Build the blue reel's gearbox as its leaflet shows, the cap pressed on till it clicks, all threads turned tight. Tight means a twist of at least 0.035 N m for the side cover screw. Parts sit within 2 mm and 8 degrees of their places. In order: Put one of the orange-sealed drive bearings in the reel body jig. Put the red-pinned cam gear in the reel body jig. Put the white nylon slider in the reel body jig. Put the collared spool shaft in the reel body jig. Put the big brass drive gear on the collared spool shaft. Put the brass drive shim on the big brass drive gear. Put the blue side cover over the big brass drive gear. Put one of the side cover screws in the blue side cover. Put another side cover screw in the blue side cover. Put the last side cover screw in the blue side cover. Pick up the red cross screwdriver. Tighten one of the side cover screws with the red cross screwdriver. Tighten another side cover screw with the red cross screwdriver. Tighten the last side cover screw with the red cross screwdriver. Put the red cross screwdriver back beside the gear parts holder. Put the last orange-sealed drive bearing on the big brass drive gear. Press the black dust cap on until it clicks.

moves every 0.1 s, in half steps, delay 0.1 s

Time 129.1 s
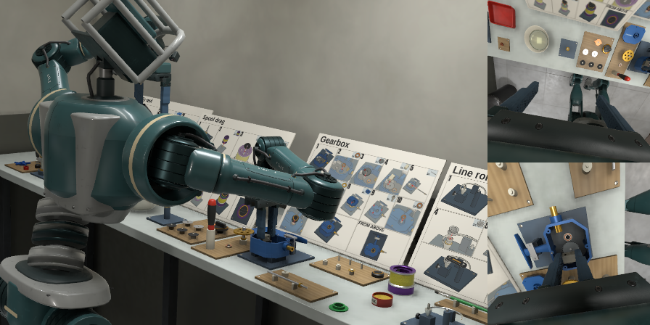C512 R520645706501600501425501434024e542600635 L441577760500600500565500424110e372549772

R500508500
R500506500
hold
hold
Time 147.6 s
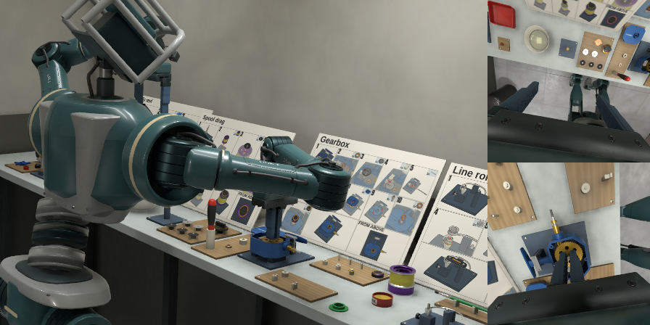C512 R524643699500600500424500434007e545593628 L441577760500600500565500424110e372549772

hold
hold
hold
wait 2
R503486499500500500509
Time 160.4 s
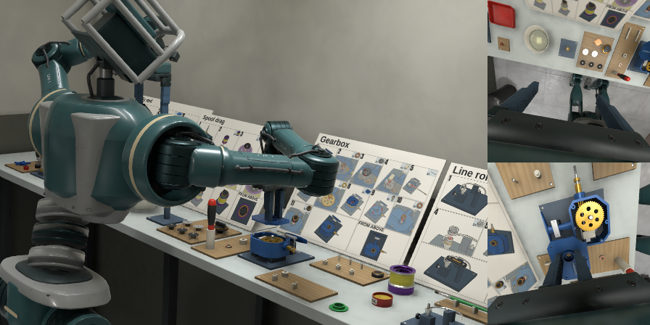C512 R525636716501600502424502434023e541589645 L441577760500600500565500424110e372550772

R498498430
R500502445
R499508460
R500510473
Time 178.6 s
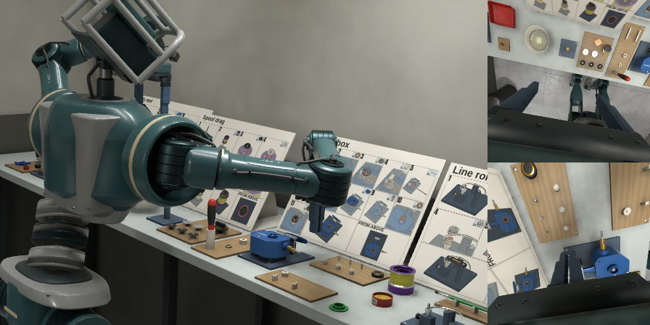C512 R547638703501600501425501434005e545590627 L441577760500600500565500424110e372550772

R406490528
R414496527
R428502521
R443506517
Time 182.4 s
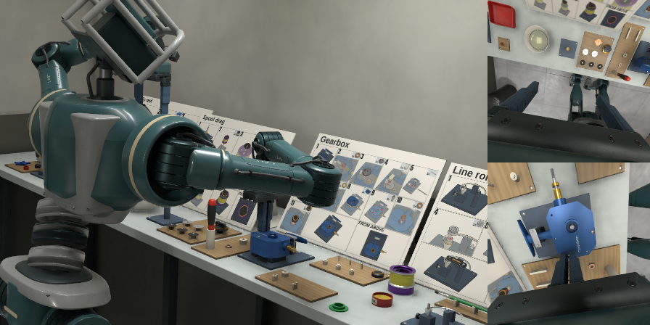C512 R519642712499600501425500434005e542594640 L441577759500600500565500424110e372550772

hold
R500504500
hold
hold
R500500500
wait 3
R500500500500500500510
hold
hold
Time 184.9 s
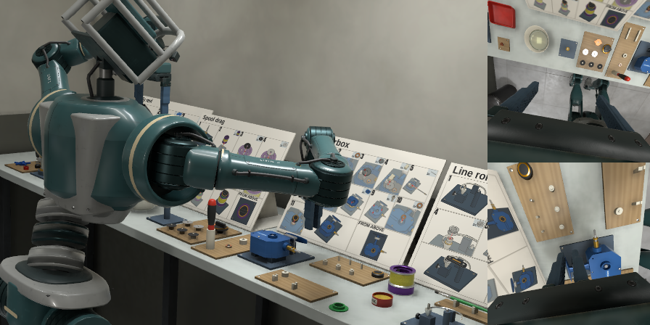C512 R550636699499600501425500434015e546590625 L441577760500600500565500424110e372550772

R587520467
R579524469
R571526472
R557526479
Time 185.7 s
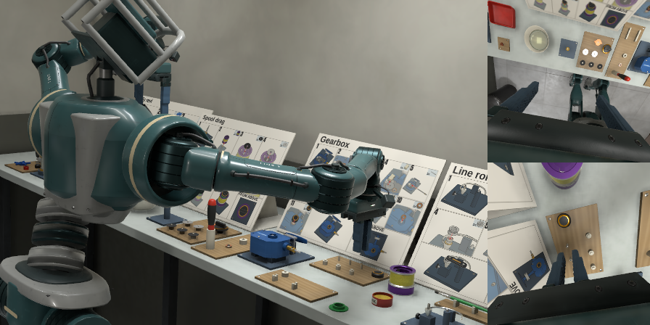C512 R577646689500600501425501434015e546592620 L441577760500600500565500424110e372550772

R503514499
hold
hold
hold
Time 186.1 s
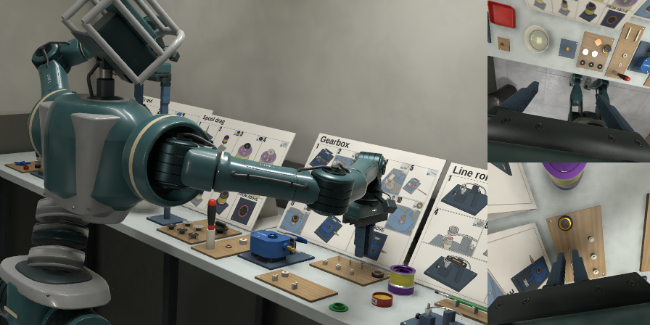C512 R577648688500600501425501434015e546593620 L441577760500600500565500424110e372550772

R502506501
R503514499
R501522498
R501522498
R500518500
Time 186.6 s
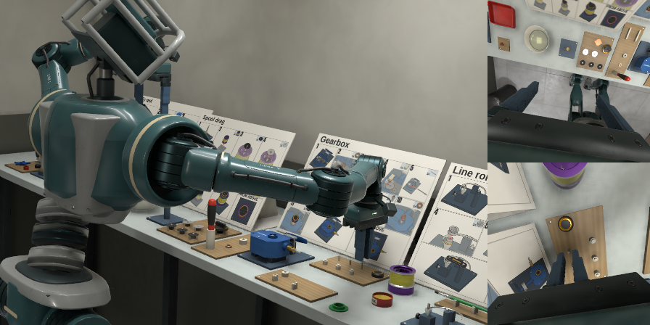C512 R578651688500600501425501434015e545594620 L441577760500600500565500424110e372550772

R500512500
R500506500
hold
R500500500500500500497
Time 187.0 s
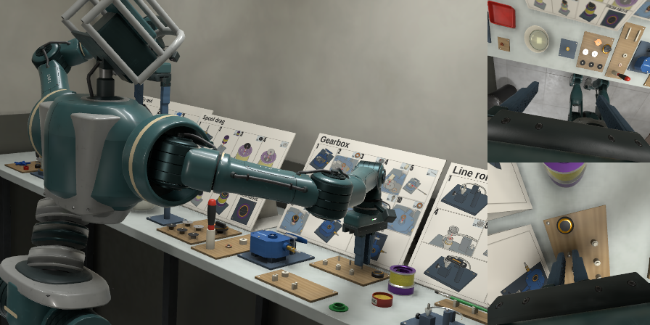C512 R578653688500600501425501434015e545595620 L441577760500600500565500424110e372550772

R500500500500500500496
hold
R500500500500500500497
hold
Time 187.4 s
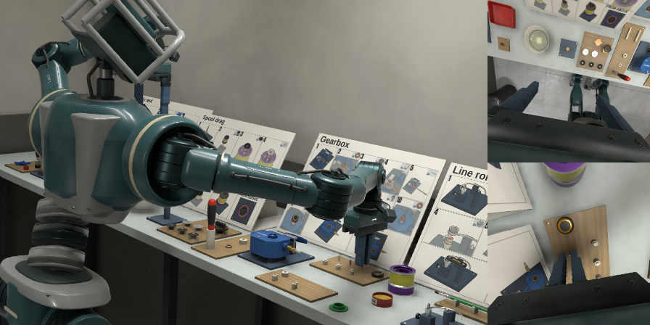C512 R578653688501600501425501434011e545595620 L441577760500600500565500424110e372550772

R500500500500500500497
hold
hold
R500500500500500500508
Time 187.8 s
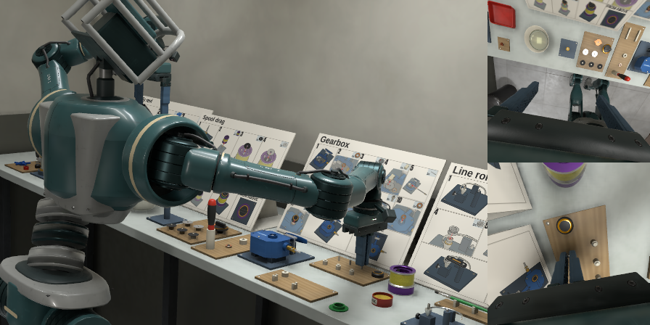C512 R578653688500600501425501434005e545595620 L441577760500600500565500424110e372550772

hold
hold
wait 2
R502482501
R499466502
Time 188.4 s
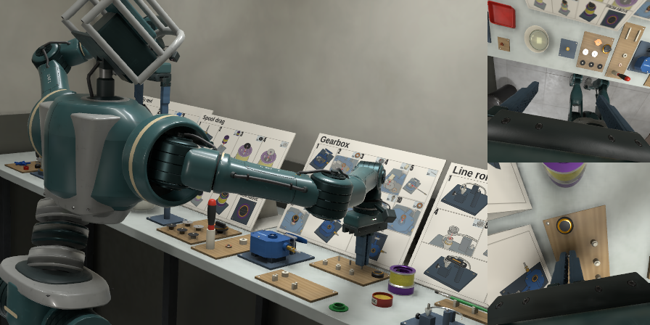C512 R578653688500600501425501434005e545595620 L441577760500600500565500424110e372550772

R487454505
R468452507
R442454514
R420460519
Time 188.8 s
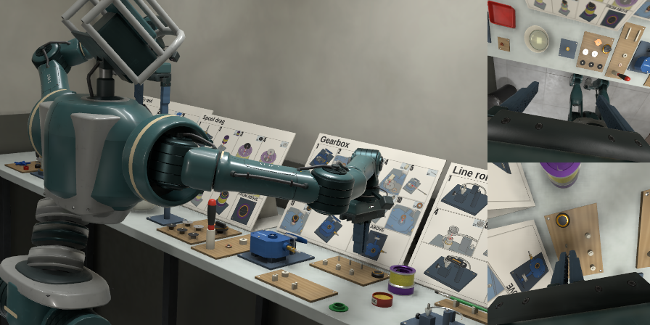C512 R575645689501600501425501434005e546592619 L441577760500600500565500424110e372550772

R407470522
R401476521
R401486521
R407492522
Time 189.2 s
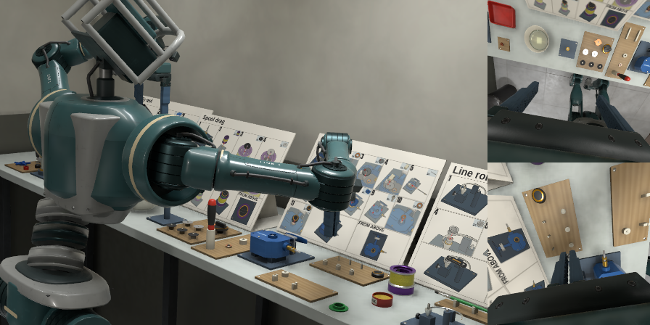C512 R555637694501600501425501434005e546590619 L441577760500600500565500424110e372550772

R422498518
R438502514
R453508510
R467510508
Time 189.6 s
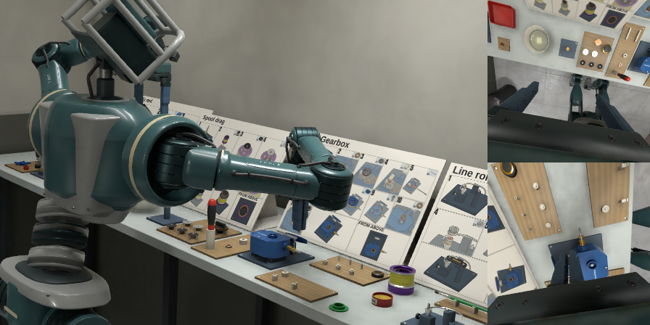C512 R538636698501600501425501434005e546591624 L441577760500600500565500424110e372550772

R482510505
R490510502
hold
hold
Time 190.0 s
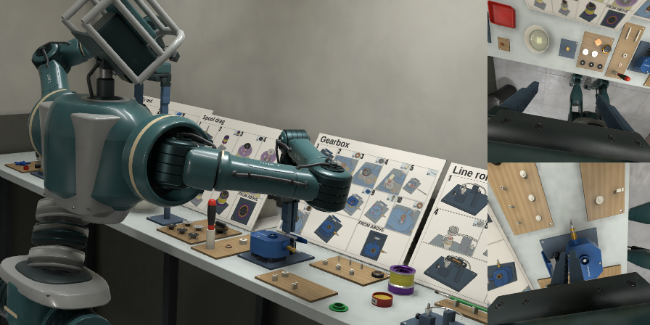C512 R533639699500600501425501434005e545592625 L441577760500600500565500424110e372550772

hold
R500504500500500500490
R501508498
R501510498
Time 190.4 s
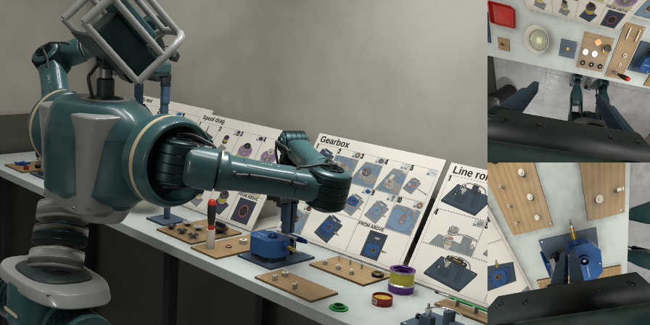C512 R533639699500600501425501434005e545593626 L441577760500600500565500424110e372550772

R501510498
R500510500
R500508500
R500508500
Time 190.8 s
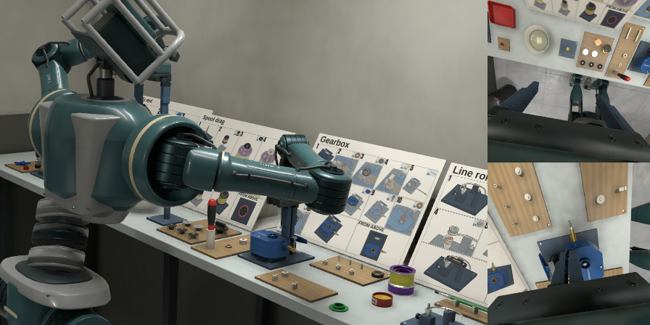C512 R533642699500600501425501434005e545594625 L441577760500600500565500424110e372550772

R500508500
hold
R500500500
hold
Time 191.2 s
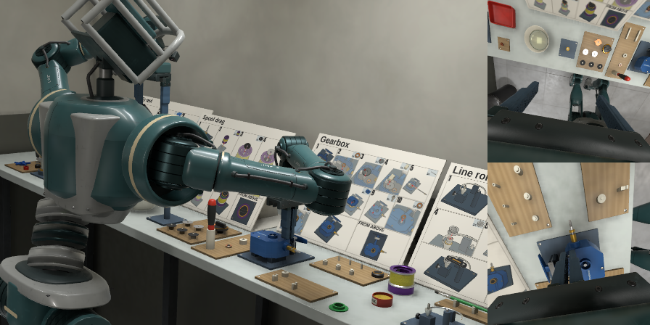C512 R533642699500600501425501434005e545594625 L441577760500600500565500424110e372550772

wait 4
R501500498499500502510
hold
R501500498500500500500
hold
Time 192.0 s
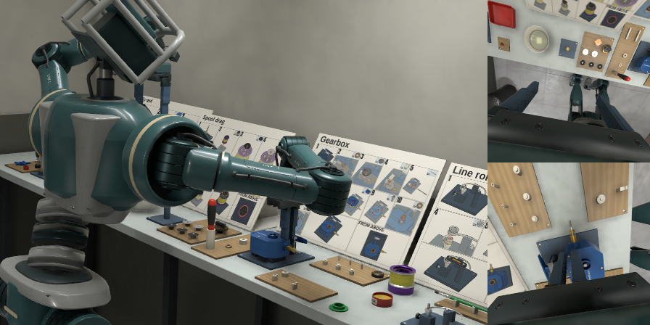C512 R533642699499600501425500434015e545594625 L441577760500600500565500424110e372550772

hold
hold
R499486502500500500526
R497470501
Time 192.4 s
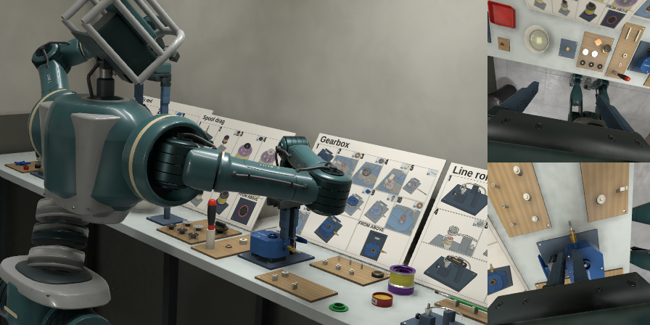C512 R533642699500600501425500434015e545594625 L441577760500600500565500424110e372550772

R487456505
R471452510
R447452517
R430454521
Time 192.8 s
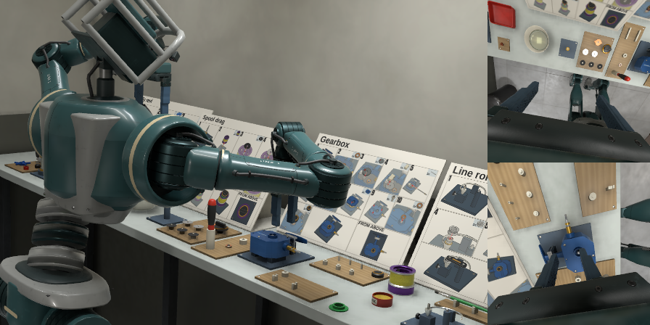C512 R529633701500600501425500434041e545591627 L441577760500600500565500424110e372550772

R420460523e492458554
R416464526e489456555
R414468525
R412474526e478468563 Le500496500
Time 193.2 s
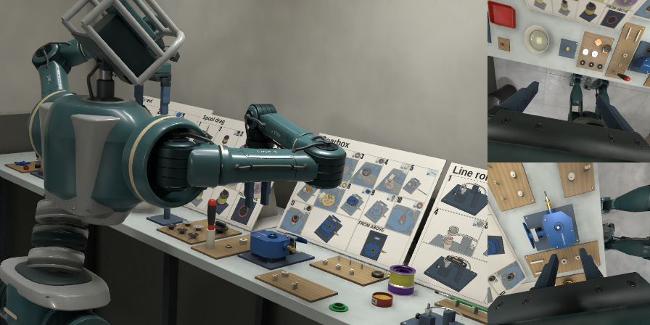C512 R511624707500600501425501434041e544584638 L441577760500600501565500424110e372550772

R417482524e477460558
R424484523e473466556
R438492519e478488545
R451498514
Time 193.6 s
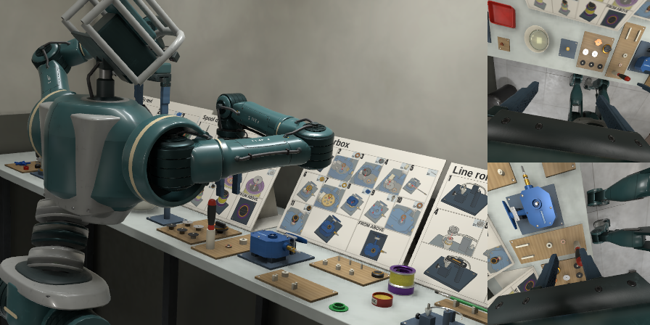C512 R494620712500600501425500434041e539576651 L441578760500600500565500424110e372550772

R464502509
R474506507
R486506506
R492508503
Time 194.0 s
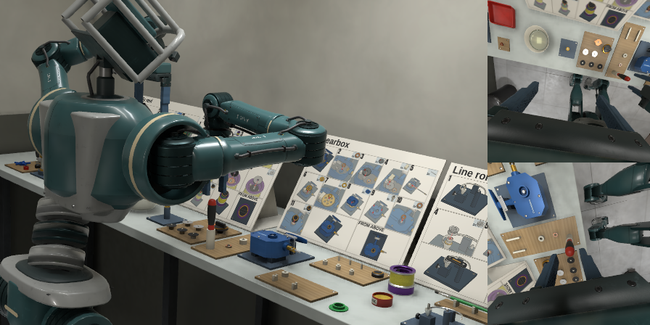C512 R486620714499600501425500434041e536576657 L441577760500600500565500424110e372549772

hold
hold
hold
R500508500
R499520502
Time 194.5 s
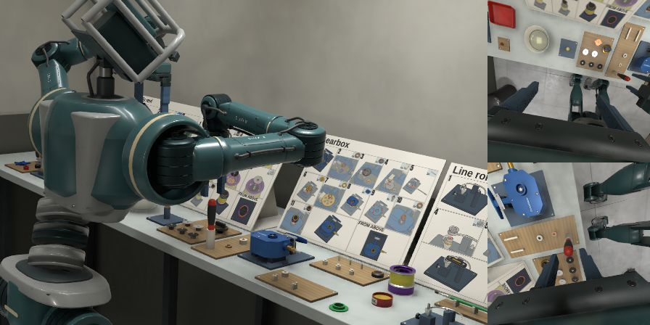C512 R486621714499600501425500434041e535577658 L441577760500600500565500424110e372549772

R502538501498500499500
R502552501
R500558500
R498556499
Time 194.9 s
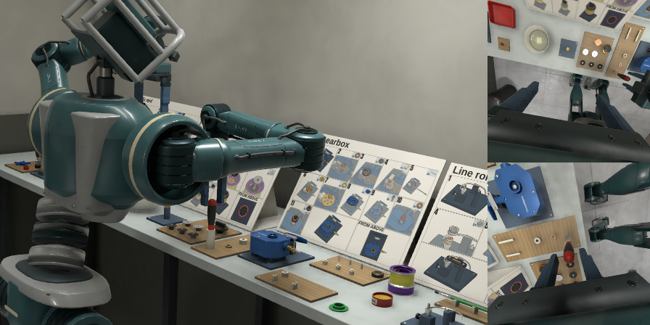C512 R486629715500600500425500434041e535581658 L441577760500600500565500424110e372549772

R500546500
R500534500
R500520500
R500512500
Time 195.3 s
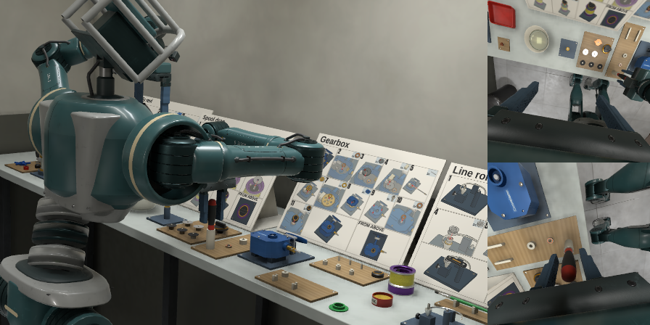C512 R486639715500600500425500434041e535586658 L441577760500600500565500424110e372549772

R500506500
hold
R500500500
R500500500500500500460
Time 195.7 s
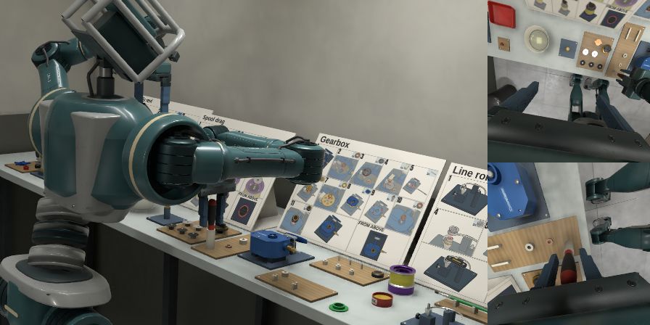C512 R486641715500600500425500434041e535587658 L441577760500600500565500424110e372549772

hold
hold
hold
hold
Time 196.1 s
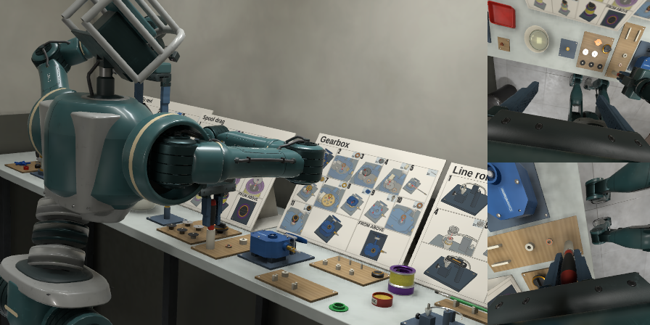C512 R486641715500600500425500434021e535587658 L441577760500600500565500424110e372549772

hold
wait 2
R500482500
R500464500
R500446500
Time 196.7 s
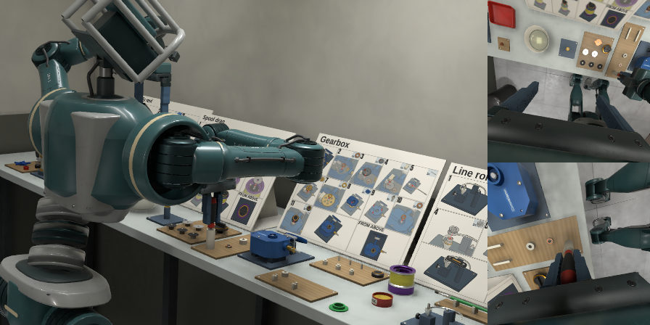C512 R486638715500600500425500434021e535586658 L441577760500600500565500424110e372549772

R503436499
R510440494
R522452486
R546466473
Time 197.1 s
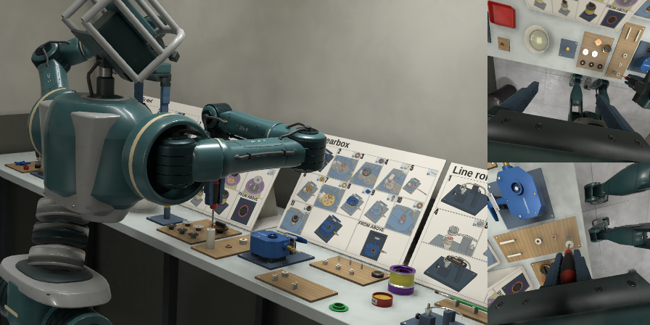C512 R487626714500600500425500434021e536580657 L441577760500600500565500424110e372549772

R569474462
R582484455
R583492453500500500500
R573500460
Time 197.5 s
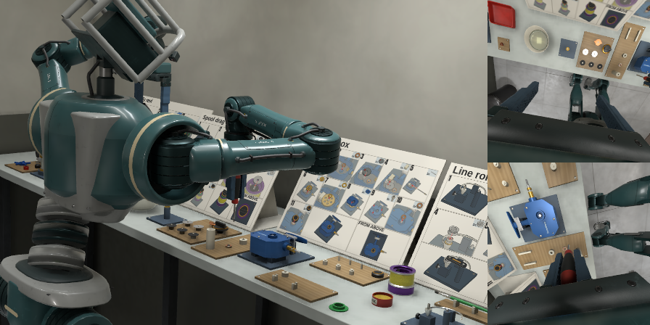C512 R502621705500600501425500434021e542578645 L441577760500600500565500424110e372549772

R560506467
R543510476
R529512485
R517512493
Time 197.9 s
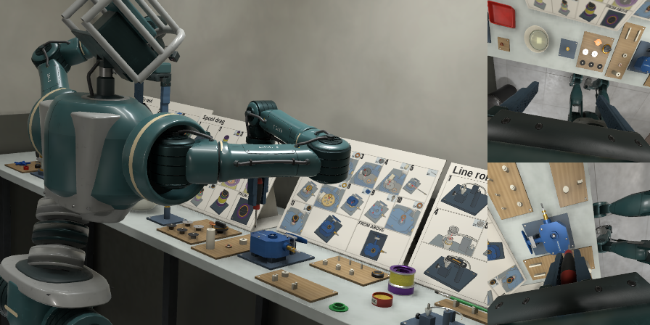C512 R513622699499600501425500434021e545579631 L441577760500600500565500424110e372549772

R509510495
R504506497
hold
hold
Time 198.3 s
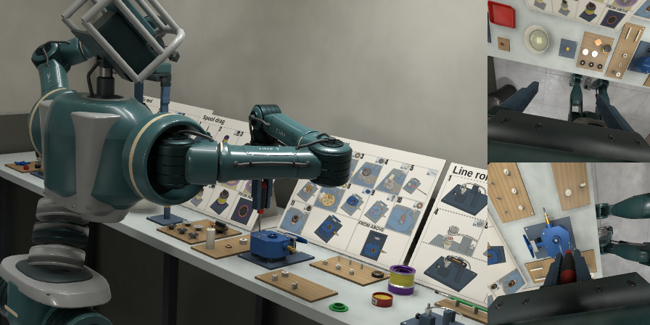C512 R516624697500600501425500434021e546580629 L441577760500600500565500424110e372549772

R499502502500456500500
R499502502500412500500
R500502500500396500500
R500500500503396499500
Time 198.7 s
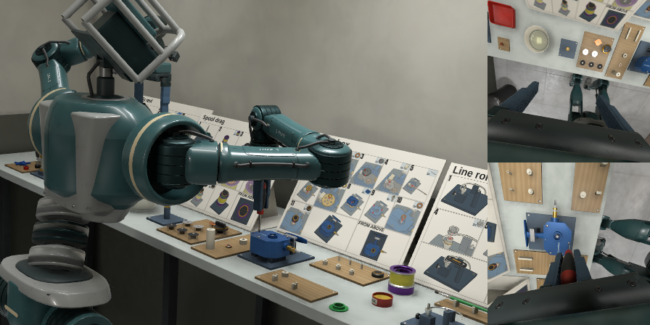C512 R516624698500600500458500409021e546581629 L441577760500600500565500424110e372549772

R500500500501394498500
R500502500500394500500
R500502500500394500500e501498503
R500502500500394500500
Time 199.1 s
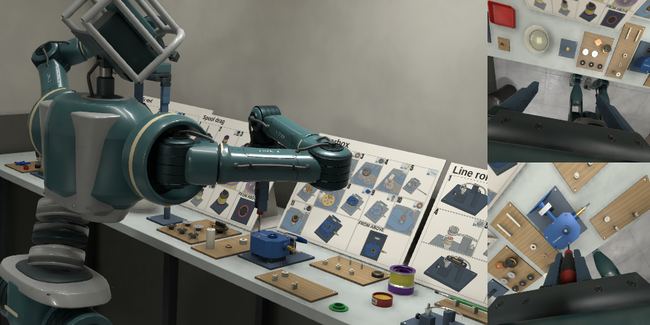C512 R516625698500600501535501406021e546582629 L441577760500600500565500424110e372549772

R500502500498394499500
R499502502500394500500
R499502502501394498500
R500502500501402498500
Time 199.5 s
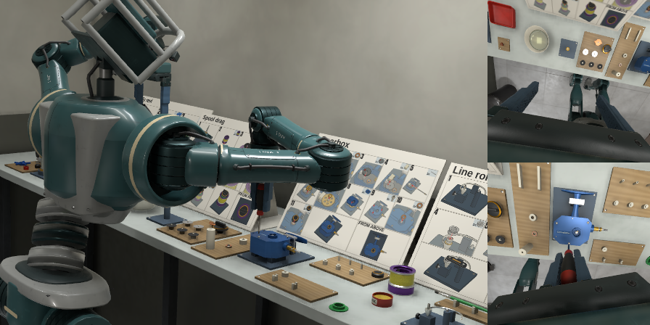C512 R516625698499600501591501459021e545583629 L441577760500600500565500424110e372549772

R500500500500438500500
hold
hold
R500500500500500500500
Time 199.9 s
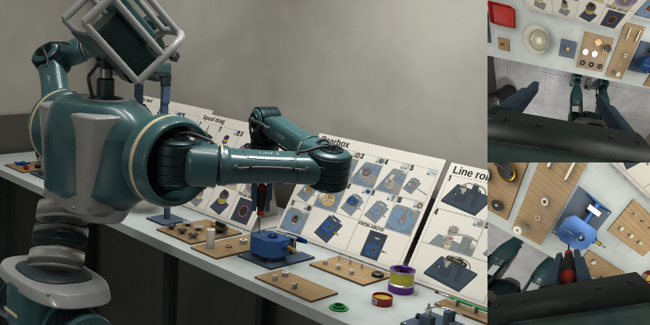C512 R516625698500600501600500495021e545583629 L441577760500600500565500424110e372549772

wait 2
R500502500500546500500
R500504500500590500500e500492500
R500502500500606500500
R500500500500602500500
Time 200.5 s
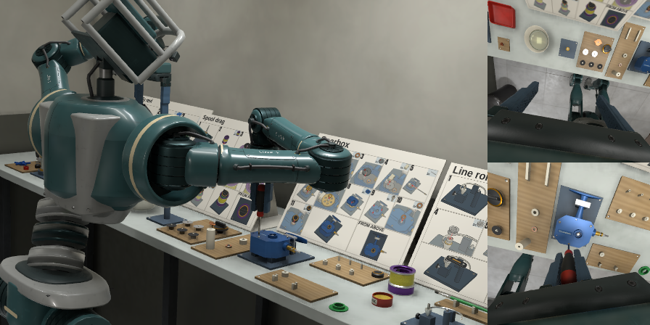C512 R516626698500600501593501463021e545583629 L441577760500600500565500424110e372549772

R500502500500564500500
R500504500
R501506498
R501506498500500500500
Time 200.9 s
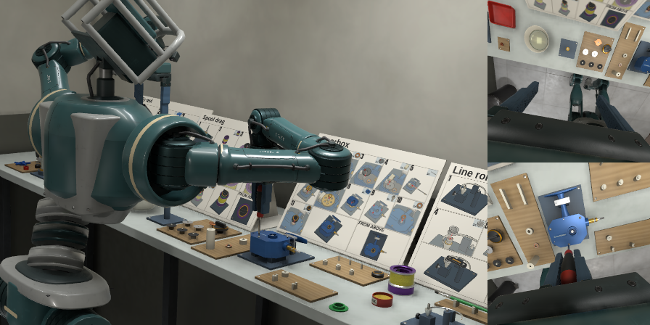C512 R516626698500600501565501424021e545583629 L441577760500600500565500424110e372549772

hold
hold
R498506499
R498506499500508500500
R499506497499548502500
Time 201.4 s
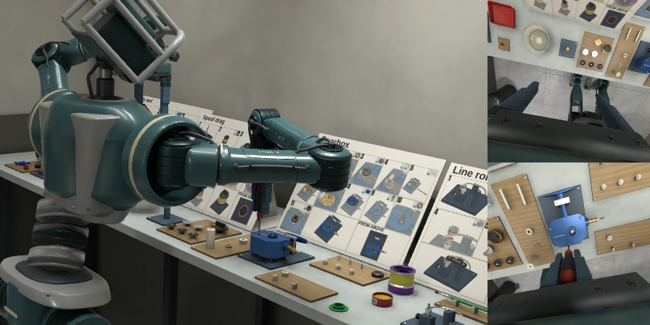C512 R516626698501600501564501423021e546583629 L441577760500600500565500424110e372549772

R501506498499590502500
R499506497499612502500
R498506499499616502500
R498506499499616502500
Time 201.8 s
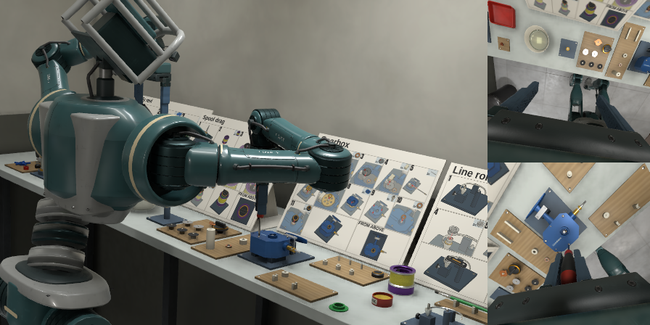C512 R516626697501600501503501400021e546583629 L441577760500600500565500424110e372549772

R498508499499616502500
R498508499499616502500e501496498
R497508501501618503500
R497508501502618501500
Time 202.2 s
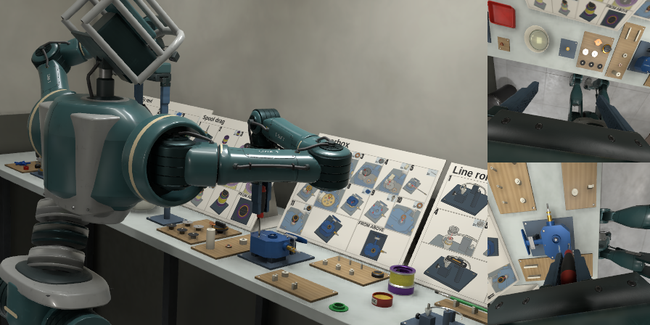C512 R516626697500600501426501433021e546582629 L441577759500600500565500424110e372550772

R497508501500618500500
R500508500499616502500
R500508500501616503500
R500508500502616501500
